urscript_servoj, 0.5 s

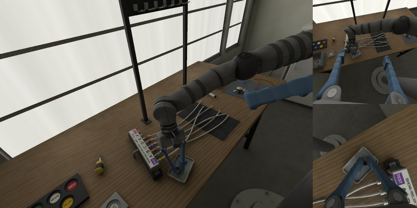R joints 75 -8 -97 28 -93 88 -120, 607 100 27, -21 36 -91, 83 56 3, 10. L joints 68 54 -27 142 -123 109 -14, 404 140 412, 47 -54 -70, -82 -55 -13, 124. Camera 562 420 584, 24 -77 -59, -97 -22 -11
servoj([1.3129, -0.1406, -1.6892, 0.4843, -1.6164, 1.5287, -2.0923]) # right
rq_move(234) # right
servoj([1.1811, 0.9470, -0.4739, 2.4721, -2.1539, 1.8962, -0.2357]) # left
rq_move(0) # left

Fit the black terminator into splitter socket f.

servoj([1.4055, 0.0121, -1.6625, 0.6956, -1.6187, 1.5122, -1.8786]) # right
rq_move(255) # right
